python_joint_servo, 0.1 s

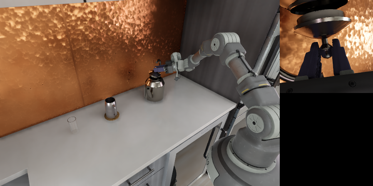R joints 69 58 2 78 -81 -55 46, 463 -581 235, 94 -15 -29, 16 99 0, 23. Torso joints 308. Camera 400 489 751, 14 -82 -56, -99 -17 0
arm.servo_j([1.207, 1.011, 0.036, 1.356, -1.413, -0.961, 0.798])
arm.gripper.move(0.023)
torso.move(0.308)

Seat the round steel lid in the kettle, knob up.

arm.servo_j([1.206, 1.013, 0.037, 1.355, -1.408, -0.959, 0.795])
arm.gripper.move(0.000)
